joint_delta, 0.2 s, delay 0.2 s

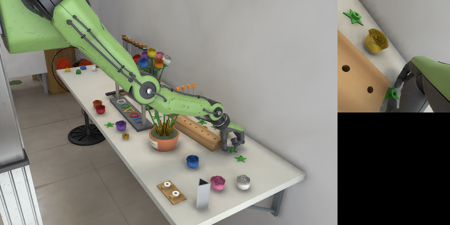R joints 33 9 37 -31 -12, 638 -292 844, 2 -26 -97, 100 8 0, 13, tips 17 27 106, 17 67 108, 6 43 74, -10 40 66. Torso joints 881. Base. Camera -121 -960 1492, 50 74 -45, 83 -55 2

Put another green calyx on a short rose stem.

R505499481513499499t500500500i500499500m500500499r500500499 B500500500
